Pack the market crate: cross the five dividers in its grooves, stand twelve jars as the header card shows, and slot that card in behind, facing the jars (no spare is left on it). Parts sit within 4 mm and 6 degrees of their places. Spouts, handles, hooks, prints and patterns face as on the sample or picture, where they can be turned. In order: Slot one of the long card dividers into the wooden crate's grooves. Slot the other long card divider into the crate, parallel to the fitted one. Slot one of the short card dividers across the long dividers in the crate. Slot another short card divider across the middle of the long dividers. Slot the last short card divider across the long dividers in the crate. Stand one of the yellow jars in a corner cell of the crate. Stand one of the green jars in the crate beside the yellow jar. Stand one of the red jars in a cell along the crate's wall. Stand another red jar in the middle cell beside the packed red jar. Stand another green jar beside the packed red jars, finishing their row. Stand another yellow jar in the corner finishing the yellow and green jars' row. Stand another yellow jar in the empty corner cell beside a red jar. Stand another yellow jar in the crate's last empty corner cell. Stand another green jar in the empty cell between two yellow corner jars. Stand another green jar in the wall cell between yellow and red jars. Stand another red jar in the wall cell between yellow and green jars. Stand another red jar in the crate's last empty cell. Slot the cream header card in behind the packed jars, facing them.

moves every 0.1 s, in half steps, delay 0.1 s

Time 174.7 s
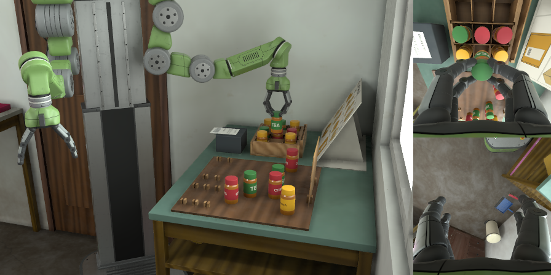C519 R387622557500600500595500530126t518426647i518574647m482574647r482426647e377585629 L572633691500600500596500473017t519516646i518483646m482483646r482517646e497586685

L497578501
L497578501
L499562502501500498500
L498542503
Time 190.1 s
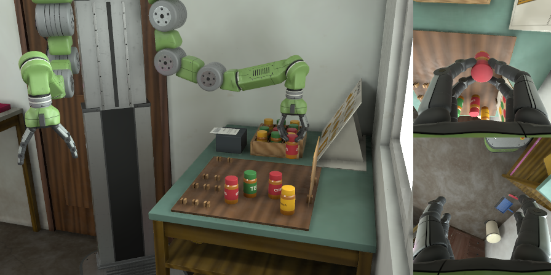C519 R387622557500600500595500530126t518426647i518574647m482574647r482426647e377585629 L579638647501600500596499473019t519517646i518482646m482482646r482518645e506588671

L483456602
L482470610
L481480615
L480488616
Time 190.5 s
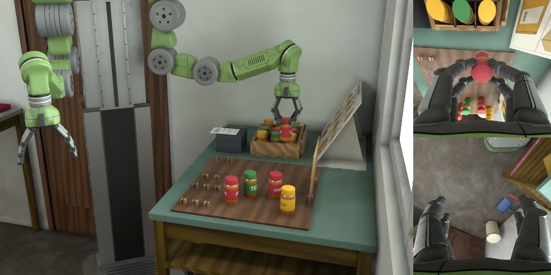C519 R387622557500600500595500530126t518426647i518574647m482574647r482426647e377585629 L576631665501600500596499473019t518517646i518483646m482483645r482517645e502586677

L481492615
L481496615
L480498616
L478500615
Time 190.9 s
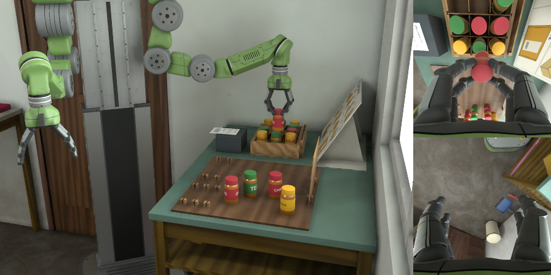C519 R387622557500600500595500530126t518426647i518574647m482574647r482426647e377585629 L572629688500600500596500473019t518517646i518483646m482483645r482517645e497584684

L480500614
L480508609
L483512602
L488516576
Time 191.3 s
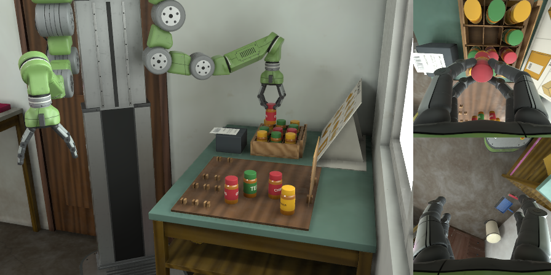C519 R387622557500600500595500530126t518426647i518574647m482574647r482426647e377585629 L568630711500600500596500472019t518517646i518483646m482483645r482517645e496584691

L492514548
L494508523
hold
hold
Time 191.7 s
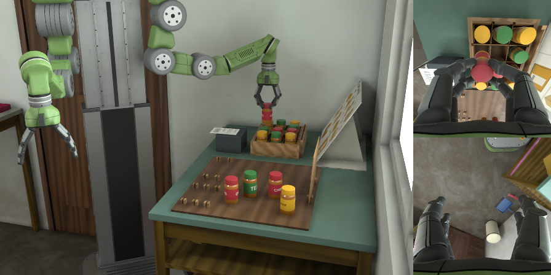C519 R387622557500600500595500530126t518426647i518574647m482574647r482426647e377585629 L566633723500600500596500472019t518517646i518483646m482483645r482517645e496585694

hold
hold
Re500502500 L497512501e496500499
L497530501
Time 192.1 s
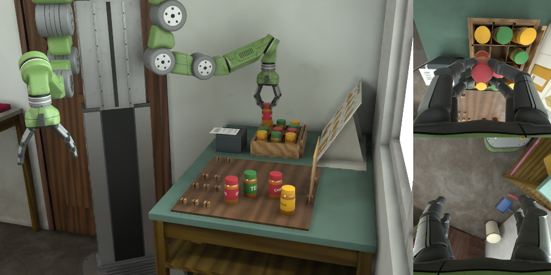C519 R387622557500600500595500530126t518426647i518574647m482574647r482426647e377585629 L566633723500600500596500472019t518517646i518483646m482483645r482517645e496585694

L497556501
L499576502
L497576501
L497564501
